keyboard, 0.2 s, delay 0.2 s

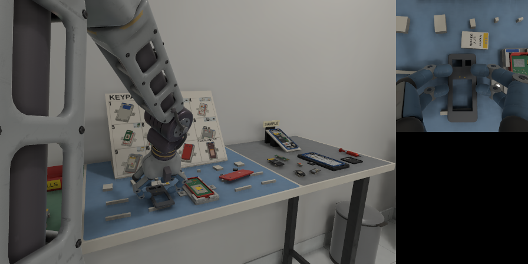R -112 302 594, -21 87 45, 91 0 42, 26, tips 18 -21 129, 18 20 128, -18 30 131, -18 -30 131. Base. Camera 323, 0 23 97, 100 0 0

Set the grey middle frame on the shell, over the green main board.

> d13 r20 w6 i1 l1 z11 middle 0 -1 -1 ring 0 1 -1
